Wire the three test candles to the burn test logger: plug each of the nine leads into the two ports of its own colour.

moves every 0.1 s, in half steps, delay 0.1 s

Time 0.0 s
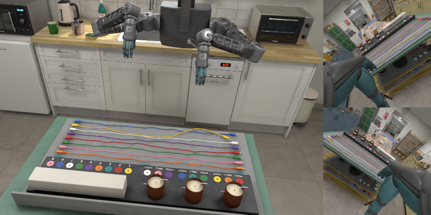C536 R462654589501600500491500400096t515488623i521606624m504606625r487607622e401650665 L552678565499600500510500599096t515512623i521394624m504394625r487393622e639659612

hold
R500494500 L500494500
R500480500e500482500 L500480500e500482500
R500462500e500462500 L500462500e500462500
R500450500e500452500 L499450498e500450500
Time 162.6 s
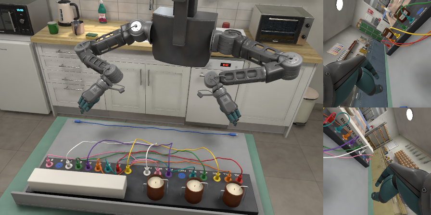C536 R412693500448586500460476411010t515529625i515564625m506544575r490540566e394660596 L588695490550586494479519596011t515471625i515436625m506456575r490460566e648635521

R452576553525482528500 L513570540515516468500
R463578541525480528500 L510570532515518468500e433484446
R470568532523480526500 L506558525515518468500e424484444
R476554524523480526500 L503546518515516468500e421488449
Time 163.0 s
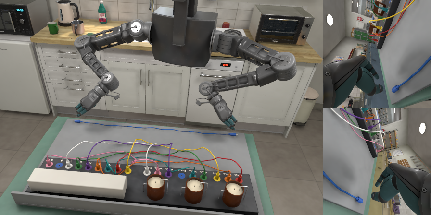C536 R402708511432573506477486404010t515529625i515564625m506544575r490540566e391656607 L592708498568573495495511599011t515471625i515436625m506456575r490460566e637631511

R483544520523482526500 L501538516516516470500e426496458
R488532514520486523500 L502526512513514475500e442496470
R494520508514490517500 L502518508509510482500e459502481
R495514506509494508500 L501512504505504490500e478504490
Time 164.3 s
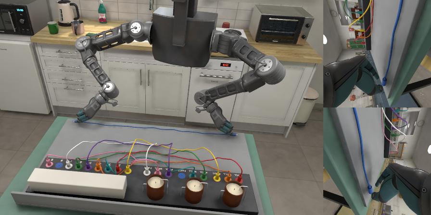C536 R399719515418558506493500400010t515529625i515564625m506544575r490540566e392658609 L593718502582557494508500600011t515471625i515436625m506456575r490460566e619631501

R498524501t500506499i500495499m500500499 L500524500t501494499i501504499m500501499
R500518500t500502500i500498500 L500518500t500498500i500502500
Rt501506499i501495499 Lt500494499i500505499r500500499
R500504500t501510497i501491497m500500497r500500497 Lt501489497i501510497m500500497r500500497
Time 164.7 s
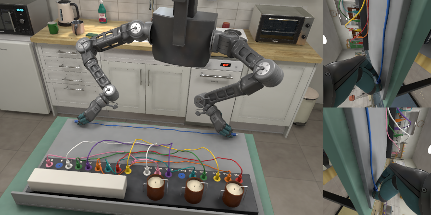C536 R398723515418557506493499400005t514532624i516561625m506543574r490540566e393660608 L593723501582557494508500600005t514468624i515439625m506457574r490460566e617634500

Rt501509498i501493498 Lt502487496i502511497m500500497
Rt502511496i502489496m500500497r500500497 Lt502485495i502515495m500500497r500500497
Rt502513495i503486495m500500497r500500497 Lt502487496m500500497r500500497
Rt502513495m500500497 Li503515495m500500497
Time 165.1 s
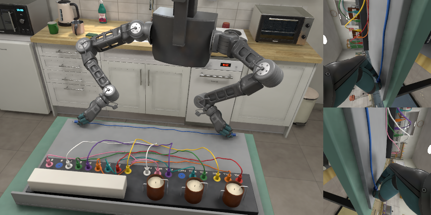C536 R398723515418557505493499400001t515536623i516560624m506544571r490540563e393660608 L593723501582557494508500600000t515463623i516440625m506457571r490460562e617634500

Ri502486495m500500497r500500497 Lt502487496m500500497r500500497
Rm500500497r500501497 Lt502486495m500500497r500499497
Rm500500497
Li502516494m500500497r500499498
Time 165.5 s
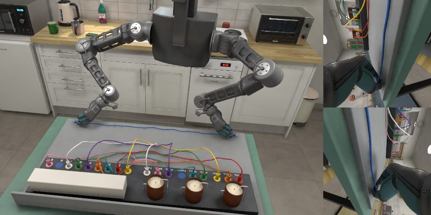C536 R398723515418557505493499400000t515536623i516560624m506544567r490540559e393660608 L593722501582557494508501600000t515463623i516440625m507456567r490459559e617634500

R502498499t502516494i503481493m500500497r500501498 L496496499t502482493i503520492m500500497r500499498
R504484492t502517494i504480492 L489480493i504521492
R504460480499502496500m500501498e499498498 L479452479499496504500t502484494i503518493m500499498r500499499e507464502
R504432465493508490500t501512496i502487495m500501498r500501499e497484482 L470422465495492512500t501491497i501511496r500499499e519446509
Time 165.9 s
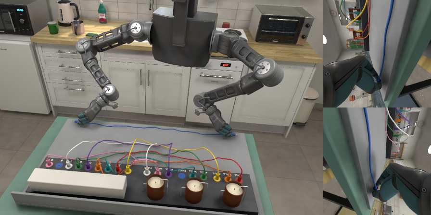C536 R399721514418558506493500400000t515536623i517559625m506544564r490542557e393660608 L592720500582558494508500600000t514463624i518441625m507456564r490458557e618633500

R505414455486514483500t501506499i499493498e494480475 L461404456489490520500t502493498i499508497m500499499e534438515
R505406448481518479500r500501499 L460398454487486527500e537444524
R505412442477520474500t503508498 L456404447486484529500e530452522
R504420432477520474500t503510497i501492497 L449416438487482531500e517464516
